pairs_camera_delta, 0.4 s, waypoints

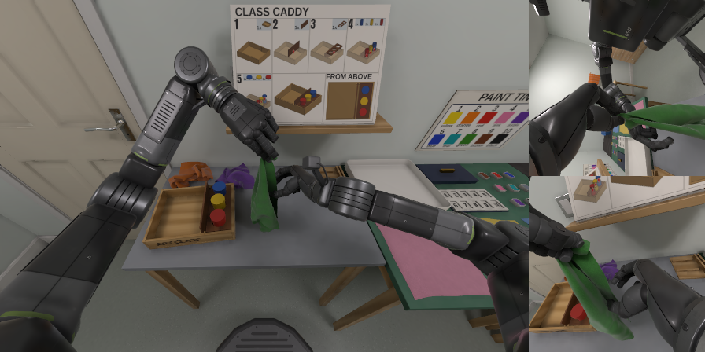R 25 33 519, -76 37 54, 17 -69 71, 30, tips 15 24 124, 24 69 125, 6 69 125, -10 40 66, -21 39 59. L 12 -47 408, 60 52 61, -38 -48 79, 0, tips 14 -39 126, 24 -48 125, 7 -48 126, -10 -43 56, -22 -42 51. Base. Head 0 42. Camera 612, 0 -72 -70

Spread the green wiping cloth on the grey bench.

R: position x=+5 y=+18 z=+24 grip=-1 thumb thumb_x=+0 thumb_y=+0 thumb_z=+0 index index_x=+0 index_y=-1 index_z=+0 middle middle_x=+0 middle_y=-1 middle_z=+0 ring ring_x=+0 ring_y=+0 ring_z=+0 little little_x=+0 little_y=+0 little_z=+0 | L: position x=+1 y=-1 z=+0 rotation rx=+0.1 ry=-0.3 rz=+0.3 thumb thumb_x=+2 thumb_y=-15 thumb_z=-5 index index_x=-1 index_y=+2 index_z=-2 middle middle_x=-1 middle_y=+6 middle_z=-3 ring ring_x=+0 ring_y=+0 ring_z=+0 little little_x=+0 little_y=+0 little_z=+0 | base forward=+0 left=+0 turn_left=+0.0
